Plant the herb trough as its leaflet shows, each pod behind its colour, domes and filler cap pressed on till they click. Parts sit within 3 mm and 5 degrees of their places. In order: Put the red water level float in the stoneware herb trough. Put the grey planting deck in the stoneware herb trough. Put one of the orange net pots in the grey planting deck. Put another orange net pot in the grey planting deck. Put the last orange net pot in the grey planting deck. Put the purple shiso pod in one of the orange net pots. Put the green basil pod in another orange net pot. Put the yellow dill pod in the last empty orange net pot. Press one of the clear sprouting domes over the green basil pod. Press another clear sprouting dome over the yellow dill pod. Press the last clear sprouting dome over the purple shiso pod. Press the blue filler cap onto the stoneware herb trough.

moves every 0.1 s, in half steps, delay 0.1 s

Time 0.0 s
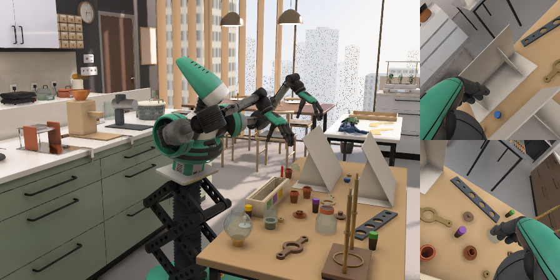C513 R577603687501600500580500441096t515488623i521606624m504606625r487607622l472604602e501570637 L627591770500600501420500560096t515512623i521394624m504394625r487393622l472396602e572603830

hold
R498494500 L498494500
R498482502e496482504 L498482502e498486500
R498466502e490464508 L496466502e496470502
R496450502498500498500e486450510 L496450502498500498500e492450506
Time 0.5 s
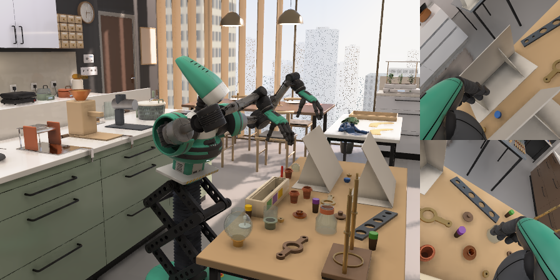C513 R577598687501600500580499441096t515488623i521606624m504606625r487607622l472604602e500566638 L627586770500600500420500560096t515512623i521394624m504394625r487393622l472396602e571600830

R496448502e488452510 L496446502e488438510
R498444500e488448510 L498444500e488432510
R500452500e488448510 L500450500e488436510
R500458498e488452508 L502458498e488442508
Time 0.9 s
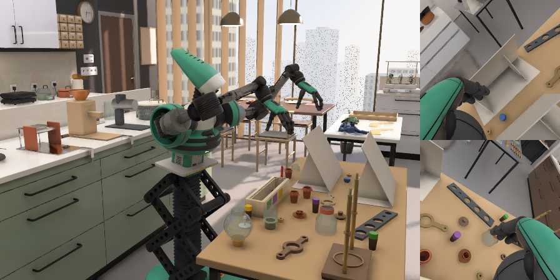C513 R576588687501600499580499441096t515488623i521606624m504606625r487607622l472604602e497555640 L626576770500600500420500560096t515512623i521394624m504394625r487393622l472396602e569586832

R500456500e488452508 L502456498e488440510
R500460500e490456508 L500458500e488444510
R500466500e492462506 L500464500e490450508
R502464500e492462506 L500462500e488444510
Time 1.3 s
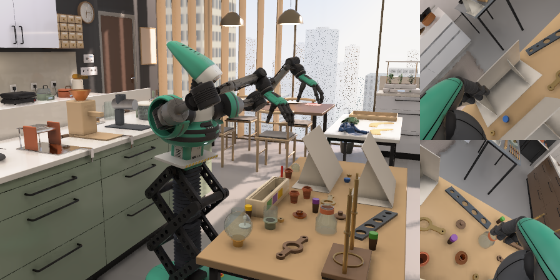C513 R576580687501600499580499441096t515488623i521606624m504606625r487607622l472604602e496546642 L627568770500600500420500560096t515512623i521394624m504394625r487393622l472396602e566574834

R502462500e492460506 L502462498e486440512
R500462498502500500500e492460506 L500462498e482434512
R500466498e494464504 L502468498e484440510
R500472498e496468504 L502470498500500500500e486444510
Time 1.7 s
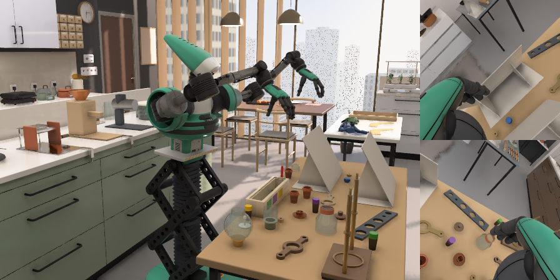C513 R576571687501600500580499441096t515488623i521606624m504606625r487607622l472604602e494538643 L627560770500600500420500560096t515512623i521394624m504394625r487393622l472396602e563561837

R502478500e496466504 L502474498e498466502
L502488498e504482500
L502498498500500500500e502496500
R500502498
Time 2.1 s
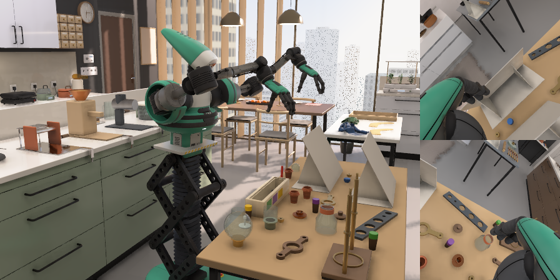C513 R577570687501600500581499441096t515488623i521606624m504606625r487607622l472604602e493534643 L627558770500600500420500560096t515512623i521394624m504394625r487393622l472396602e562556837

hold
hold
hold
L498498502
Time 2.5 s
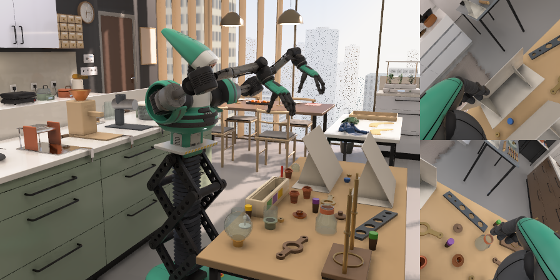C513 R577569687501600500580499441096t515488623i521606624m504606625r487607622l472604602e493534643 L627558770500600500420500560096t515512623i521394624m504394625r487393622l472396602e562556837

Ri501500500m501500500r500484501l500495502
Ri502500500r500456492l502471507
Rm502500500r502437465l506442492
Ri502500500r503451448l507440464
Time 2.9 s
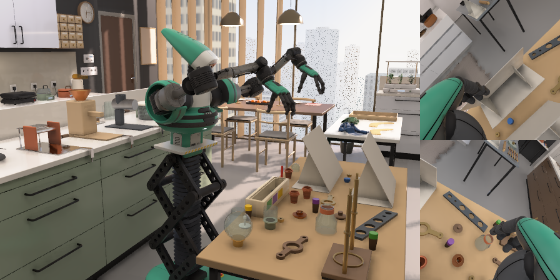C513 R577569687501600500580499441096t515488623i523605624m505606625r488563613l473575609e493534643 L627558770500600500420500560096t515512623i521394624m504394625r487393622l472396602e563557837

Rr503476456l505465455
Rr501496478l501492466
Rl500501488
R500500500t500501500i500496501m500498500r500501496l501500494
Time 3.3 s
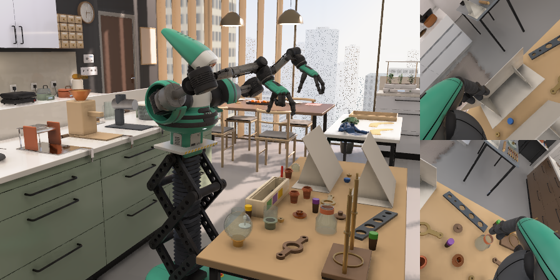C513 R577569687501600500580499441096t515488623i524605624m506606625r490540569l478539563e493534643 L627558770500600500420500560096t515512623i521394624m504394625r487393622l472396602e563557837

R494514486500500502500t500507501i500490501m500493500
R484536468500498502500t500511501i500486501m500488500l500500497
R476556450t500515501i500488500m500488500
R471568438500496500500t500513500i500489500m500488500
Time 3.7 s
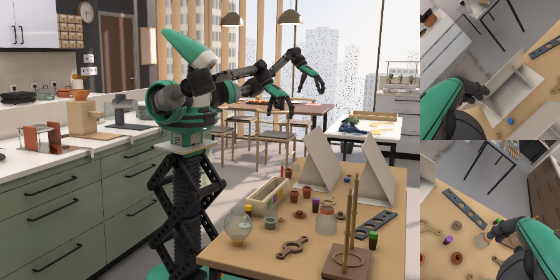C513 R574576681500600500581500441080t515498624i524592626m506595625r490540566l479539560e489537638 L627558770500600500420500560096t515512623i521394624m504394625r487393622l472396602e563557837

R469574434t500512500i500489500m500488500
R469578434500496502500t500513500i500488500m500488500
R471574436t500514500i500489500m500488500
R471570440500496500500t500512500i500488500m500488500
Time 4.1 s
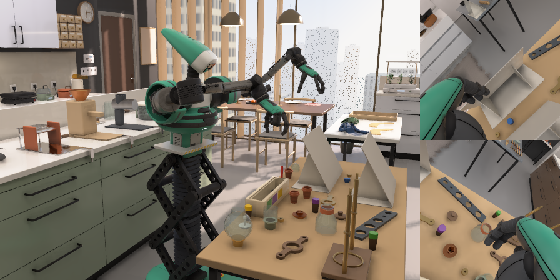C513 R568592668500600500582500443050t515514624i524578626m506581625r490540566l479539560e479545629 L627558770500600500420500560096t515512623i521394624m504394625r487393622l472396602e563557837

R476558450t500510500i500495500m500488500
R482544460500498500500t500502500i500495500m500495500
R490526476t500502500m500496500
hold
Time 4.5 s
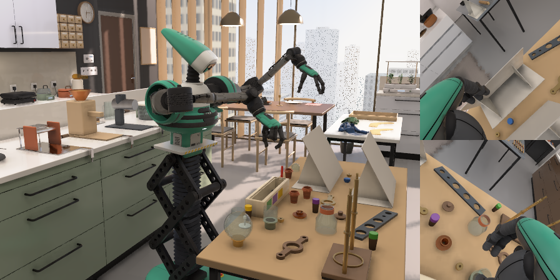C513 R564601659500600500583500445034t515522624i524570626m506571625r490540566l479539560e471551625 L627557770500600500420500560096t515512623i521394624m504394625r487393622l472396602e563557837

Rt501509498i499495498m500494498r500500498l500500499
R500498502t500502500i500499500m500499500r500500499l501500500
Rt500507499i500496499m500497499l500500499
Rt499497501i500502501m500502501r500500501l500500501
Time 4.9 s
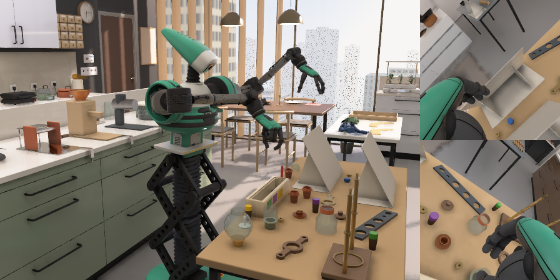C513 R564602659500600500583500445025t515527624i524567625m506567625r490540565l479539559e471551625 L627558770500600500420500560096t515512623i521394624m504394625r487393622l472396602e563557837

B500500501
B500499505
B500497511
B500495519
B500493526
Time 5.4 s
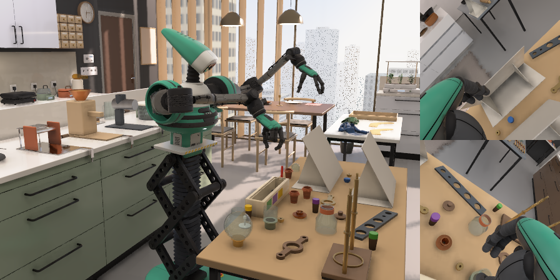C513 R566601660500600500585500447030t515524624i523569625m506569625r490540566l478539560e474551624 L626558773500600500419500559096t515512623i521394624m504394625r487393622l472396602e559557839

B501491533
B501490539
B501488545
B501486551
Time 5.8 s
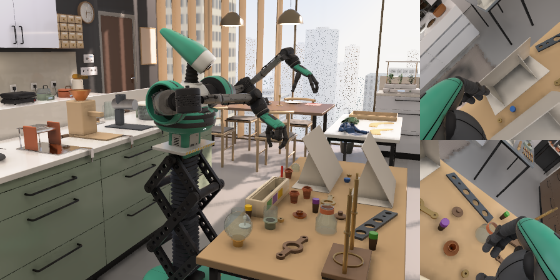C513 R572602668500600500590500457030t515524624i523569625m506569625r490540566l478539560e485551621 L619558786500600500413500549096t515512623i521394624m504394625r487393622l472396602e546557844

B501485558
B501484563
B502482568
B502481572
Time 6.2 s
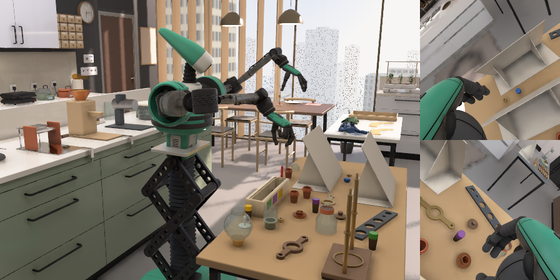C513 R579601678500600500596500471030t515524624i523569625m506569625r490540566l478539560e503551619 L608558802500600500406500535096t515512623i521394624m504394625r487393622l472396602e523557848

B502480577
B502479580
B502478583
B502478585
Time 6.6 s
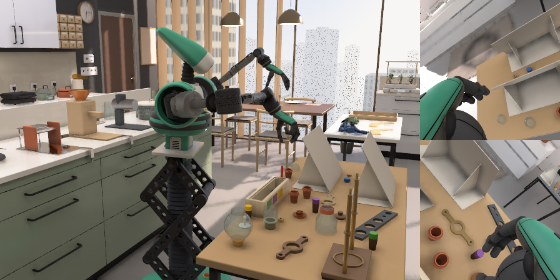C513 R587601695500600500600500493030t515524624i523569625m506569625r490540566l478539560e526551620 L587558823500600500401500513096t515512623i521394624m504394625r487393622l472396602e494557849

B503478587
B503477588
B502477589
B502477589
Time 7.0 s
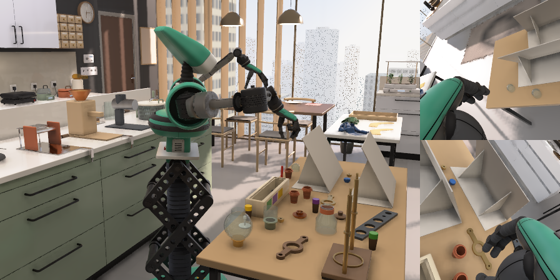C513 R590601716500600500598500518030t515524624i523569625m506569625r490540566l478539560e550551628 L559558840500600500401500488096t515512623i521394624m504394625r487393622l472396602e462557842

B503477588
B503477587
B502478586
B502479584
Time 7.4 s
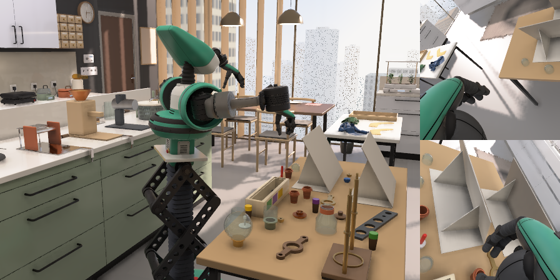C513 R589601737500600500591500542030t515524624i523569625m506569625r490540566l478539560e572551642 L527557849500600500407500464096t515512623i521394624m504394625r487393622l472396602e433557826

B502479581
B502480577
B502481573
B502482569
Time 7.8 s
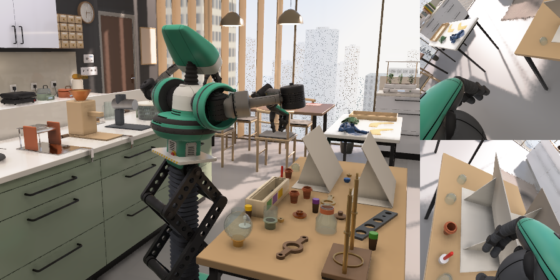C513 R582601756500600500579500562030t515524624i523569625m506569625r490540566l478539560e587551659 L497557850500600500418500443096t515512623i521394624m504394625r487393622l472396602e411557807

B501483564
B501484559
B501486553
B501488548
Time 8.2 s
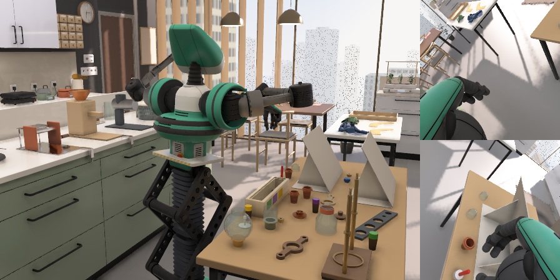C513 R575601769500600500566500575030t515524624i523569625m506569625r490540566l478539560e597551674 L474557846500600500429500429096t515512623i521394624m504394625r487393622l472396602e397557789

B501490541
B501491535
B500492527
B500494521
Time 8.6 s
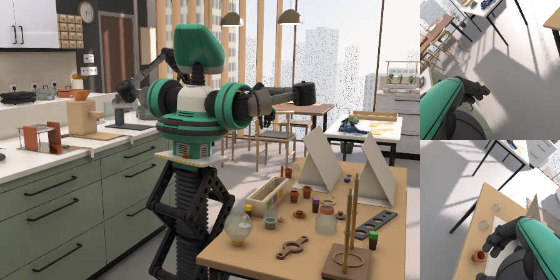C513 R568602777500600500556500583030t515524624i523569625m506569625r490540566l478539560e601551683 L458558841500600500438500421096t515512623i521394624m504394625r487393622l472396602e390557778

B500496513
B500499507
hold
hold
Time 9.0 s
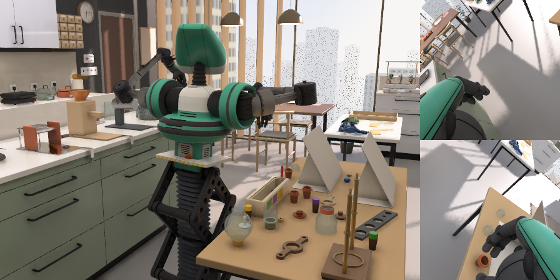C513 R567601778500600500554500584030t515524624i523569625m506569625r490540566l478539560e602551686 L455557840500600500441500420096t515512623i521394624m504394625r487393622l472396602e389557775

hold
hold
R516518490500496500500
R530538484500492500500
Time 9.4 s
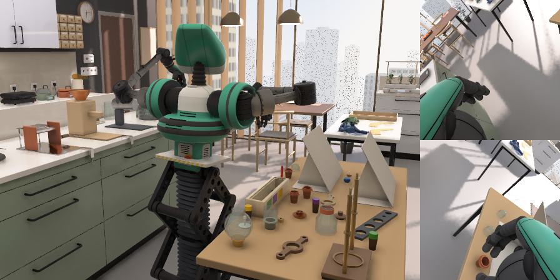C513 R567602778500600500554500584030t515524624i523569625m506569625r490540566l478539560e602551685 L455558840500600500441500420096t515512623i521394624m504394625r487393622l472396602e389557775

R544558476500488500500
R550564472500486500500
R556572467500486500500
R558572467502484500500
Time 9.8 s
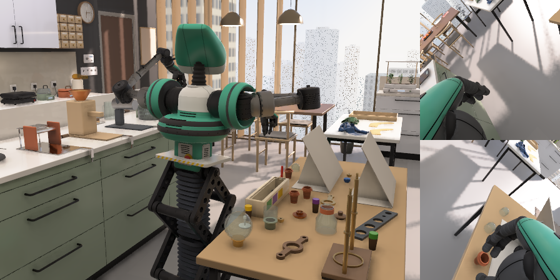C513 R576614773500600500547500589030t515524624i523569625m506569625r490540566l478539560e606558674 L455558840500600500440500420096t515512623i521394624m504394625r487393622l472396602e389557775

R558574467500484502500
R556572469500484502500
R552568471500486500500
R546562474502488500500
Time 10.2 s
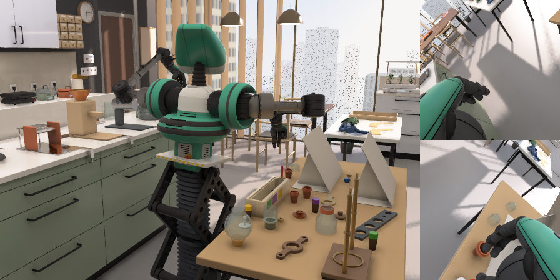C513 R588629767500600500536500593030t515524624i523569625m506569625r490540566l478539560e607563663 L455557840500600500440500420096t515512623i521394624m504394625r487393622l472396602e389557775

R532554482502492500500
R518546492500494500500
R504526498
R500508500
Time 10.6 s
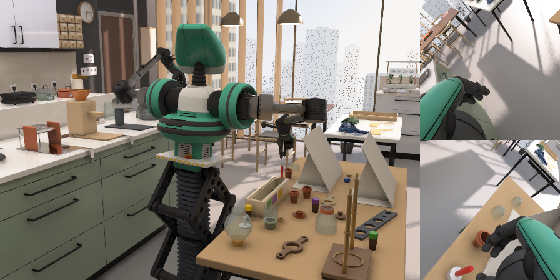C513 R594640764500600500530500595030t515524624i523569625m506569625r490540566l478539560e607566661 L455557840500600500440500420096t515512623i521394624m504394625r487393622l472396602e389557775

hold
hold
hold
hold
R500516500
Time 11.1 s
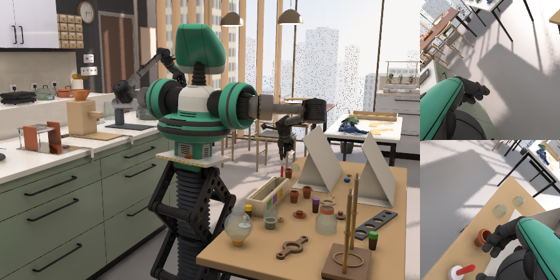C513 R594640764500600500530500595030t515524624i523569625m506569625r490540566l478539560e607566661 L455557840500600500440500420096t515512623i521394624m504394625r487393622l472396602e389557775

R500534500
R500548498e498514514
R502552498e498514512
R500548498e498516510
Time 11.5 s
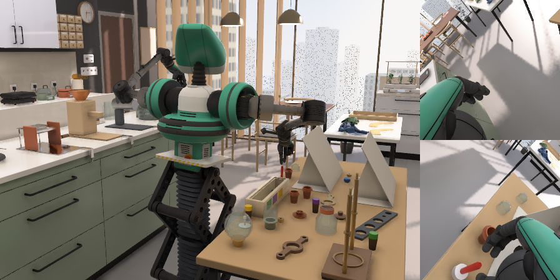C513 R594649764500600500530500595030t515524624i523569625m506569625r490540566l478539560e606569663 L455558840500600500440500420096t515512623i521394624m504394625r487393622l472396602e389557775

R500536500e498514508
R500520500
hold
hold
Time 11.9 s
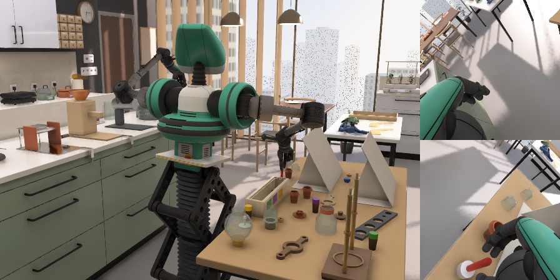C513 R594654764500600500530500595030t515524624i523569625m506569625r490540566l478539560e606571664 L455557840500600500440500420096t515512623i521394624m504394625r487393622l472396602e389558775

hold
Rt500506500i500495500m500495500
hold
Ri500494500m500495500
Rt500505500i500494500m500495500
Rt500504500i500495500m500495500
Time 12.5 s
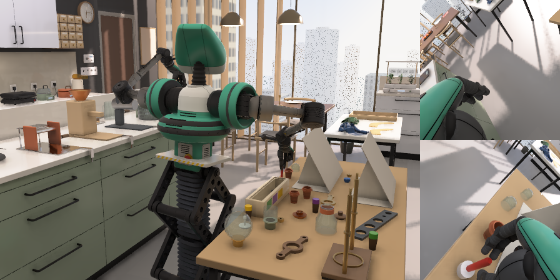C513 R594654764500600500530500595019t515530624i523563626m506564625r490540566l478539560e606571664 L455558840500600500440500420096t515512623i521394624m504394625r487393622l472396602e389558775

Rt500504500i500494500m500495500
Rt500505500i500494500m500495500
Ri500494500m500495500
Rt500505500i500494500m500495500
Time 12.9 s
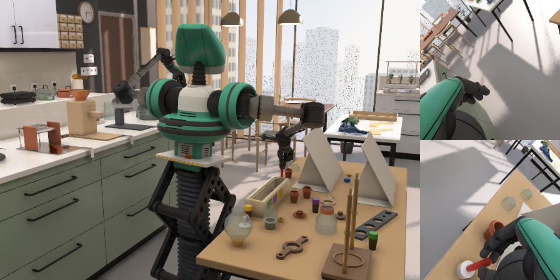C513 R594654764500600500530500595007t515535625i523557626m506558626r490540566l478539560e606571664 L455558840500600500440500420096t515512623i521394624m504394625r487393622l472396602e389558775

Rt500501499i500497499m500499499
Rt501507497i500497498m500498498r500500499l500500499
Rt501513495i499496497m500495497r500500497l501500497
hold
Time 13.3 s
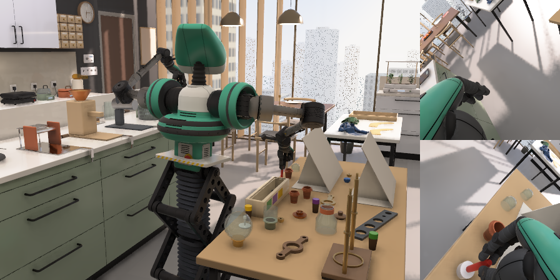C513 R594654764500600500530500595004t515536624i524554625m506557625r490540566l478539560e606571664 L455558840500600500440500420096t515512623i521394624m504394625r487393622l472396602e389558775

Rt501509498i499496499m500495498r500500497
Rr500500497l501500497
hold
Rt501509497m500494497r500500497
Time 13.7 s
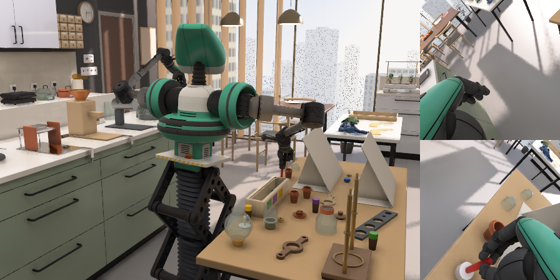C513 R594654764500600500530500595003t515537624i524554625m506557625r491540562l479539556e606571664 L455558840500600500440500420096t515512623i521394624m504394625r487393622l472396602e389558775

Ri498495498r500500497l500500498
Rl500500498
R500486498500504500500t501510497r499501497l500500498
R498462498500508500500l500501498
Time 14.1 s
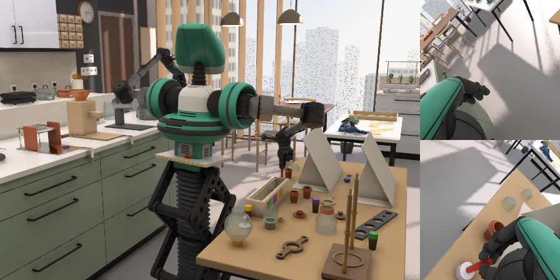C513 R594654764500600500531500595003t515537624i523554625m507557625r491540559l479539553e606571664 L455558840500600500440500420096t515512623i521394624m504394625r487393622l472396602e389558775

R500448498500518498500t501511496
R498448496500528498500r500501499
R496452494500536500500m499494497l500501499
R496454490500538500500t502513496i499494498m499493497r500501499
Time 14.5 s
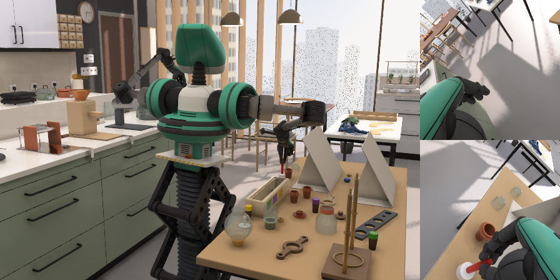C513 R593644763500600500545500589003t515537624i523554625m507557625r490541557l479540552e606568663 L455557840500600500440500420096t515512623i521394624m504394625r487393622l472396602e389558775

R496456486500538500500r500501499
R494460480500538500500r500501499l500501500
R492464476500538500500t501512496r500501499
R490466470498538500500
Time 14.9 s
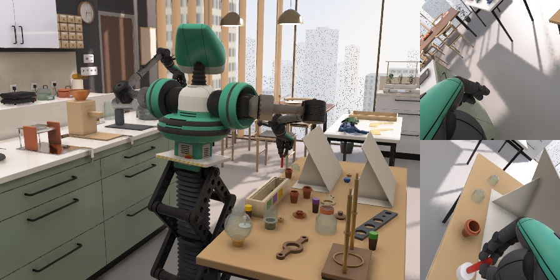C513 R592635760500600501567500574002t515538624i524554626m506557625r490542556l478541551e607567662 L455558840500600500440500420096t515512623i521394624m504394625r487393622l472396602e389558775

R490470466498538500500
R488474464498538500500
R486478462498538500500
R486482460498536500500
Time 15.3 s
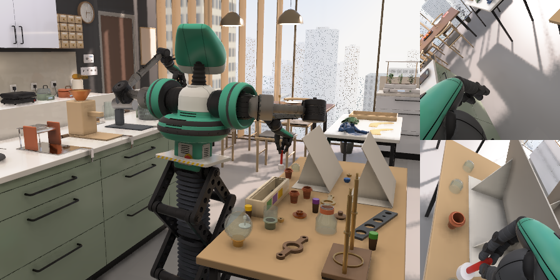C513 R590629753500600501585500553002t515538624i524554626m506557625r490543556l478542551e607566663 L455558840500600500440500420096t515512623i521394624m504394625r487393622l472396602e389558775

R486488458498536500500
R486492458498538500500e500496510
R484494458498538498500
R484494456498538500500
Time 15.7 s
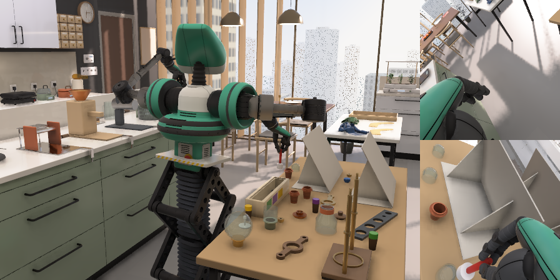C513 R587627744500600501596500528002t515538624i524554626m506557625r490543556l478542551e607566664 L455558840500600500440500420096t515512623i521394624m504394625r487393622l472396602e389557775

R484496456498538500500
R486500456498538500500
R486500456498538500500
R486500456498538500500e500490510
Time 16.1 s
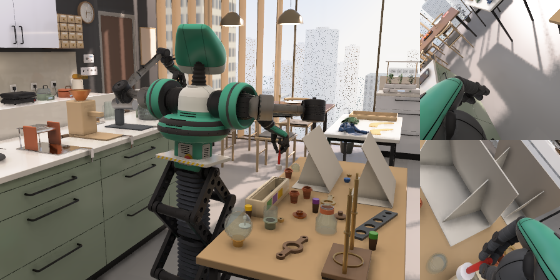C513 R584626735500600501600500501002t515538624i524554626m506557625r490543556l478542551e606567665 L455558840500600500441500420096t515512623i521394624m504394625r487393622l472396602e389557775

R484498456500538500500e500482510
R484498458500538500500e500480510
R484498456498538502500i498493497e500484506
R486498456498538502500e500486502
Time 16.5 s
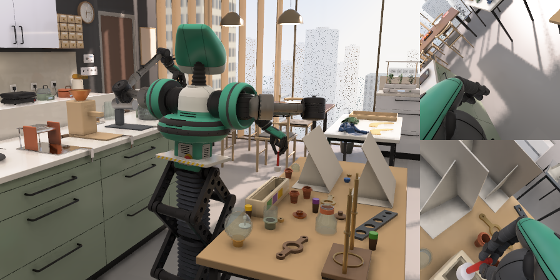C513 R581626726501600501597500474002t515538624i524554626m506557625r490543556l478542551e607563666 L455558840500600500441500420096t515512623i521394624m504394625r487393622l472396602e389557774

R486502456498538502500e500488500
R486504456498538500500e500488500
R486514464498532500500e500490504
R490526476498524500500e502492506
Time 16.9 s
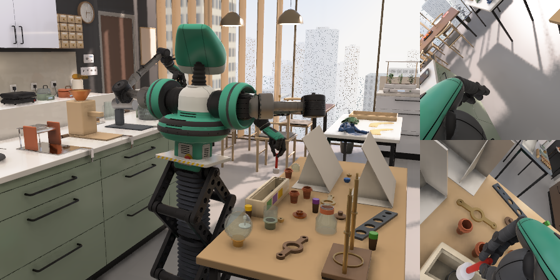C513 R578626717501600501586500449002t515538624i523554625m506557625r490543556l478542551e607561666 L455558840500600500440500420096t515512623i521394624m504394625r487393622l472396602e389557775

R496528488498516502500e498494512
R498514496
R500504498500502500500
R500500498
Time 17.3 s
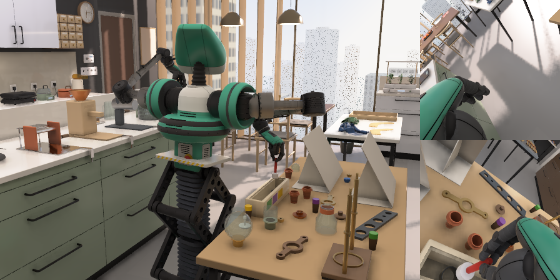C513 R577630715500600500581500441002t515538624i523554625m506557625r490543556l478542551e607560667 L455558840500600500440500420096t515512623i521394624m504394625r487393622l472396602e389557775

hold
R500504502
R500512504498500498500e500494514
R500516506498500496500e498494522
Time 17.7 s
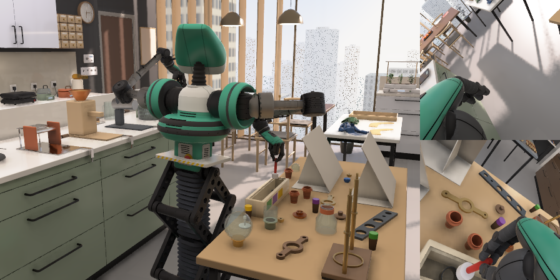C513 R577631715500600500581500441002t515538624i523554625m506557625r490543556l478542551e606560668 L455557840500600500440500420096t515512623i521394624m504394625r487393622l472396602e389557775

R500516506498500496500e498494522
R500522504e496494522
R502528502500500498500e496490522
R502538500e496498520
